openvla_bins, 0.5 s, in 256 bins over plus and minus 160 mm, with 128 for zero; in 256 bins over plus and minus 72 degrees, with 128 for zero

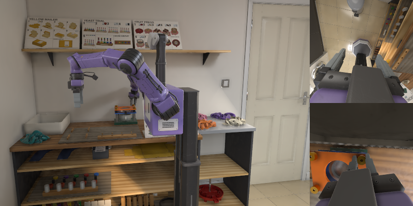R -210 11 2244, -13 87 47, 92 -8 39, 26. L -389 2 1193, 0 98 17, -18 -17 97, 94. Base. Camera 1417, 0 -98 -17

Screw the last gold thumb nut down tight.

128 128 128 128 164 134 55 128 128 128 128 128 128 255 128 128 128
